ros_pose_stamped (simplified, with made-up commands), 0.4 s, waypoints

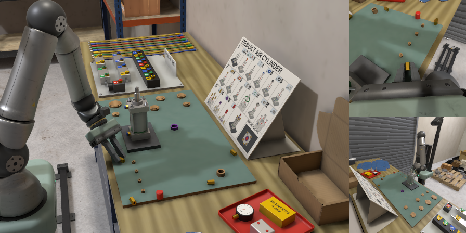R 356 124 889, 41 -57 -71, -81 -58 0, 15. Base. Camera 244 -1004 1667, 23 84 -49, 96 -26 -1
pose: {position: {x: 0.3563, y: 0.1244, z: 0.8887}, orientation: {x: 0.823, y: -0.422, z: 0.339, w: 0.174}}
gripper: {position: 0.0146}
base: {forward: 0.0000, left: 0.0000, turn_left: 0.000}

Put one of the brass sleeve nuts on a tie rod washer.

pose: {position: {x: 0.3591, y: 0.1258, z: 0.9215}, orientation: {x: 0.827, y: -0.424, z: 0.330, w: 0.169}}
gripper: {position: 0.0098}
